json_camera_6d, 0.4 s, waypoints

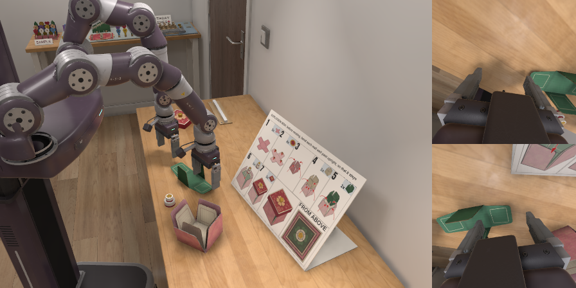R -34 115 1253, 1 84 55, 63 42 -65, 94. L -186 17 1426, 0 84 54, 63 42 -66, 94. Base. Camera 835, -1 -84 -55
{"right": {"position": [-0.034, 0.115, 1.253], "rotation": [0.776, -0.348, 0.525, 0.630, 0.420, -0.653], "gripper": 0.094}, "left": {"position": [-0.186, 0.017, 1.426], "rotation": [0.779, -0.343, 0.525, 0.627, 0.421, -0.656], "gripper": 0.094}, "base": [0.000, 0.000, 0.000]}

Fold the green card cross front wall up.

{"right": {"position": [-0.038, 0.154, 1.276], "rotation": [0.777, -0.344, 0.527, 0.630, 0.421, -0.653], "gripper": 0.094}, "left": {"position": [-0.191, 0.050, 1.435], "rotation": [0.773, -0.350, 0.528, 0.634, 0.423, -0.647], "gripper": 0.094}, "base": [0.000, 0.000, 0.000]}
